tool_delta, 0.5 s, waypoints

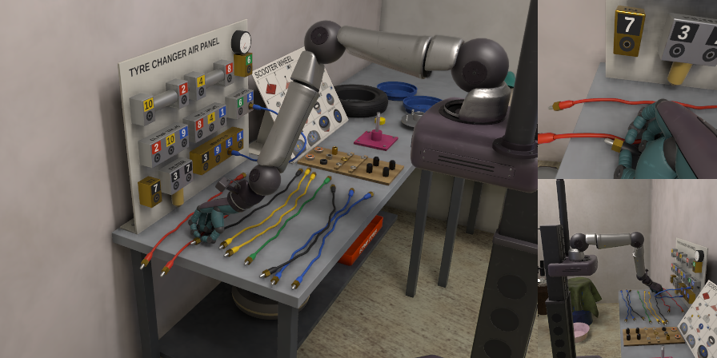R -165 816 1284, -34 88 -34, -71 0 71, 2, tips 18 34 106, 19 58 107, 6 44 67, -10 41 60, -22 41 54. Base. Camera 1616, 0 45 89, 100 -1 0

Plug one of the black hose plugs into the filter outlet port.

R513470463494496511499t501514492i502487493m500501498r499501498l501501498 B500500500
